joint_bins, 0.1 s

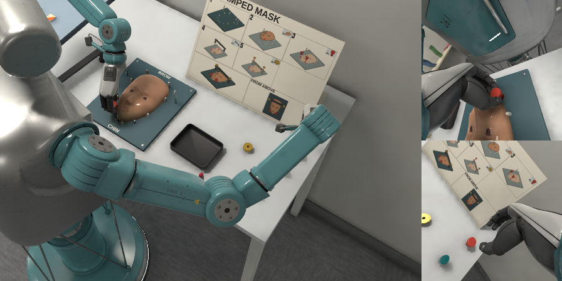R joints 56 44 -9 71 63 -87 -33, 589 -434 113, 0 0 -100, 87 50 0, 44, tips 15 17 124, 24 76 125, 6 76 125. L joints 99 30 -107 117 117 -55 -67, 296 48 47, 0 0 -100, 77 64 0, 19, tips 15 -29 124, 24 -64 126, 6 -63 125. Torso joints 279. Base. Camera -86 -738 1154, 38 38 -84, 72 -70 2

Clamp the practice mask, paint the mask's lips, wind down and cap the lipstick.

128 128 128 128 128 128 128 116 128 128 128 128 128 128 128 128 128 128 128 128 128 128 128 128 55 128 128 128 128 127 128 128 127 128 128 128 128 128
